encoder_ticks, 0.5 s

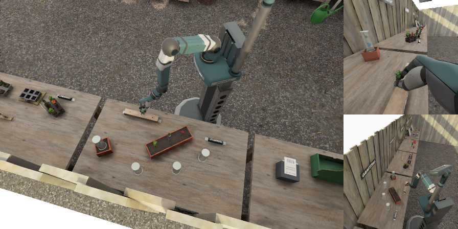R joints -13 62 115 -51 58, 600 167 88, 34 61 -72, 87 -49 0, 0, tips 15 40 125, 16 54 126, 7 44 66. Torso joints 818. Base. Camera 614 871 1376, -15 -43 -89, -96 28 2
1895,2750,3354,1462,2708,0,15,40,125,16,54,126,7,44,66,818,0,0,2048

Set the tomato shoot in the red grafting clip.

1778,2671,3475,1421,2707,0,16,48,122,17,47,123,7,45,64,818,0,0,2048
